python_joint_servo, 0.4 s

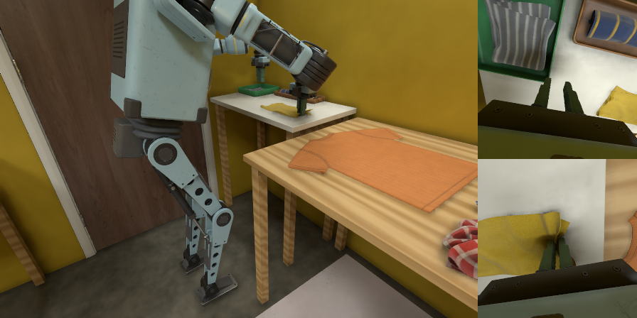R joints 67 27 -66 88 56 -90 53, 488 -143 814, 1 3 -100, -1 -100 -3, 8. L joints 77 29 -54 68 59 -97 27, 589 271 898, 0 0 -100, -2 -100 0, 26. Torso joints 476. Base. Camera -293 -889 1127, 46 77 -44, 84 -54 -6
right.servo_j([1.174, 0.471, -1.148, 1.535, 0.975, -1.575, 0.930])
right.gripper.move(0.008)
left.servo_j([1.352, 0.512, -0.949, 1.179, 1.029, -1.698, 0.473])
left.gripper.move(0.026)
torso.move(0.476)
base.move(0.000, 0.000, 0.000)

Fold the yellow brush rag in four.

right.servo_j([1.204, 0.463, -1.152, 1.557, 0.991, -1.623, 0.958])
right.gripper.move(0.006)
left.servo_j([1.353, 0.513, -0.948, 1.182, 1.030, -1.699, 0.475])
